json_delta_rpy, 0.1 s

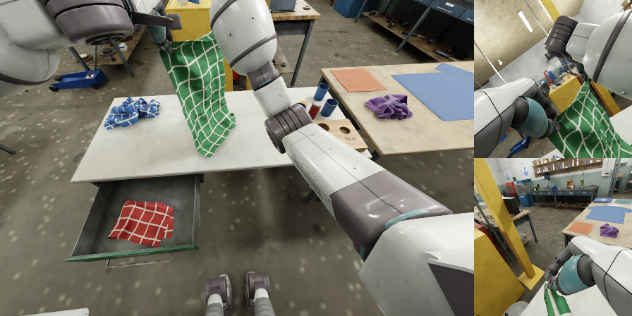R 921 -37 1232, 53 28 -80, 35 -93 -9, 0, tips 22 55 153, 33 66 155, 6 61 155. L 677 137 1258, 51 1 -86, -86 0 -51, 0, tips 24 -53 153, 29 -68 156, 6 -62 154. Base. Camera 179 -7 1444, 55 -5 -84, -9 -100 0

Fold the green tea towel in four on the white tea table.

{"right": {"position": {"x": 4.3, "y": 10.5, "z": -8.0}, "rotation": {"roll": 0.3, "pitch": -0.1, "yaw": 0.6}}, "left": {"position": {"x": 4.4, "y": 10.6, "z": -8.5}, "rotation": {"roll": -0.2, "pitch": 0.5, "yaw": -0.4}}}
